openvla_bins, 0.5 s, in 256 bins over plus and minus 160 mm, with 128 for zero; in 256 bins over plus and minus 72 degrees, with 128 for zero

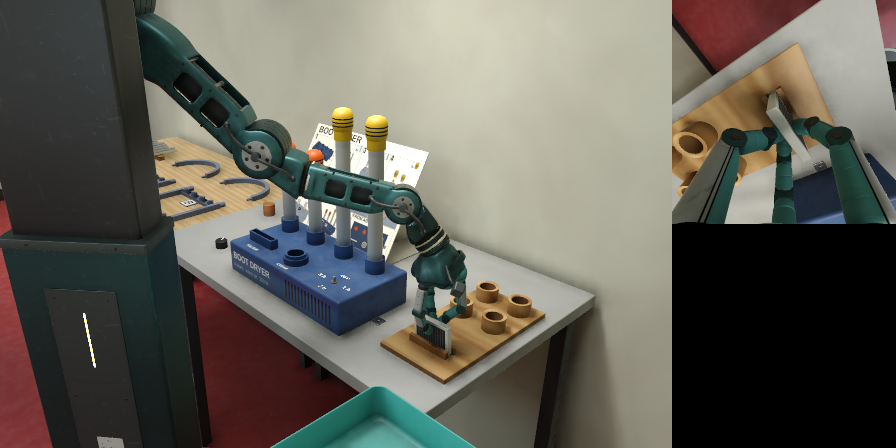R 187 185 1118, 1 92 39, -95 -12 30, 5, tips 0 -6 148, 16 9 153, -6 3 150. Base. Camera 676, -1 -92 -39

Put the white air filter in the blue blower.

104 78 121 128 137 127 46 128 128 128 128 128 128 128 128 128 128 128 128
